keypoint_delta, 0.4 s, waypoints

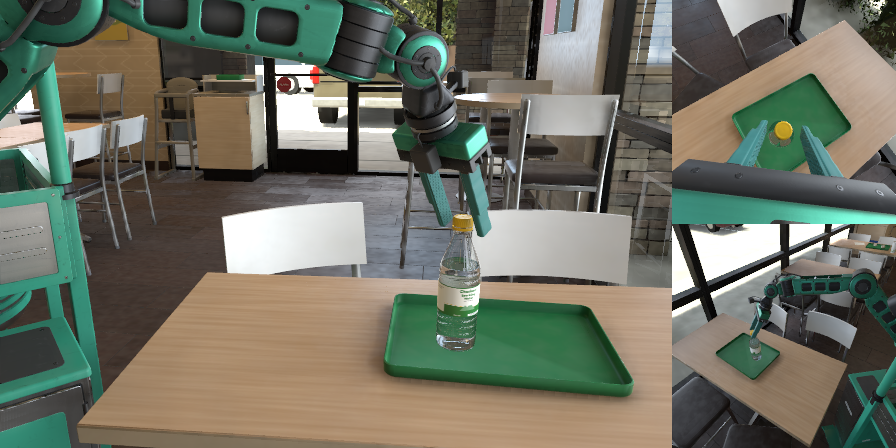R 193 248 813, 35 89 30, 66 0 -75, 60. Camera 1212, 0 30 96, 100 1 0

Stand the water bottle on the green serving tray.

R496490497501500500501500500
